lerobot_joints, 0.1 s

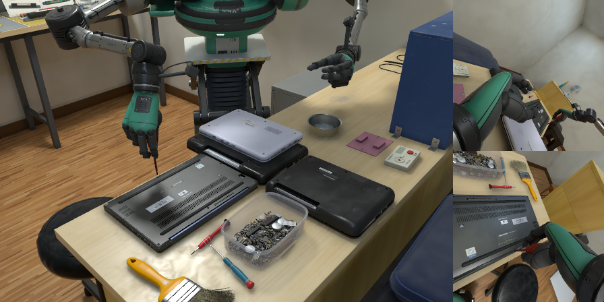R joints 71 56 -72 107 48 -79 62, 530 -234 95, -17 -3 -98, 96 -21 -16, 10, tips 15 33 124, 24 58 126, 6 56 125, -10 43 56, -22 42 51. L joints -66 59 31 138 41 22 95, 363 211 207, 37 -93 -2, -93 -36 -3, 42, tips 15 -18 124, 23 -75 126, 6 -75 125, -10 -40 66, -21 -39 60. Torso joints 228. Base. Camera 1373 -137 584, -85 8 -51, 11 99 -2
{"right_j1.pos": 70.7, "right_j2.pos": 56.2, "right_j3.pos": -71.9, "right_j4.pos": 107.0, "right_j5.pos": 48.2, "right_j6.pos": -78.8, "right_j7.pos": 62.0, "right_grip.pos": 10, "right_thumb_x.pos": 15.3, "right_thumb_y.pos": 32.6, "right_thumb_z.pos": 124.2, "right_index_x.pos": 24.3, "right_index_y.pos": 58.2, "right_index_z.pos": 125.6, "right_middle_x.pos": 6.4, "right_middle_y.pos": 56.2, "right_middle_z.pos": 124.9, "right_ring_x.pos": -9.8, "right_ring_y.pos": 43.5, "right_ring_z.pos": 55.8, "right_little_x.pos": -21.6, "right_little_y.pos": 42.3, "right_little_z.pos": 50.5, "left_j1.pos": -66.3, "left_j2.pos": 58.5, "left_j3.pos": 31.4, "left_j4.pos": 137.6, "left_j5.pos": 41.1, "left_j6.pos": 22.2, "left_j7.pos": 94.8, "left_grip.pos": 44, "left_thumb_x.pos": 14.5, "left_thumb_y.pos": -18.1, "left_thumb_z.pos": 124.5, "left_index_x.pos": 23.2, "left_index_y.pos": -74.9, "left_index_z.pos": 125.6, "left_middle_x.pos": 5.9, "left_middle_y.pos": -74.9, "left_middle_z.pos": 125.4, "left_ring_x.pos": -10.2, "left_ring_y.pos": -40.4, "left_ring_z.pos": 66.1, "left_little_x.pos": -21.4, "left_little_y.pos": -38.8, "left_little_z.pos": 59.6, "t1.pos": 227.7, "forward.pos": 0.0, "left.pos": 0.0, "turn_left.pos": 0.0}

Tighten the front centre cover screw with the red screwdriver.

{"right_j1.pos": 70.7, "right_j2.pos": 60.5, "right_j3.pos": -71.7, "right_j4.pos": 106.1, "right_j5.pos": 59.0, "right_j6.pos": -64.6, "right_j7.pos": 30.4, "right_grip.pos": 1, "right_thumb_x.pos": 16.7, "right_thumb_y.pos": 48.5, "right_thumb_z.pos": 119.2, "right_index_x.pos": 22.1, "right_index_y.pos": 49.2, "right_index_z.pos": 122.2, "right_middle_x.pos": 6.3, "right_middle_y.pos": 52.7, "right_middle_z.pos": 123.6, "right_ring_x.pos": -9.9, "right_ring_y.pos": 43.6, "right_ring_z.pos": 55.7, "right_little_x.pos": -21.2, "right_little_y.pos": 42.4, "right_little_z.pos": 50.5, "left_j1.pos": -66.3, "left_j2.pos": 58.6, "left_j3.pos": 31.5, "left_j4.pos": 137.6, "left_j5.pos": 41.1, "left_j6.pos": 22.1, "left_j7.pos": 94.9, "left_grip.pos": 44, "left_thumb_x.pos": 14.6, "left_thumb_y.pos": -18.2, "left_thumb_z.pos": 124.5, "left_index_x.pos": 23.2, "left_index_y.pos": -74.9, "left_index_z.pos": 125.5, "left_middle_x.pos": 5.9, "left_middle_y.pos": -75.0, "left_middle_z.pos": 125.4, "left_ring_x.pos": -10.2, "left_ring_y.pos": -40.5, "left_ring_z.pos": 65.6, "left_little_x.pos": -21.1, "left_little_y.pos": -38.8, "left_little_z.pos": 59.6, "t1.pos": 227.3, "forward.pos": 0.0, "left.pos": -0.1, "turn_left.pos": 0.0}
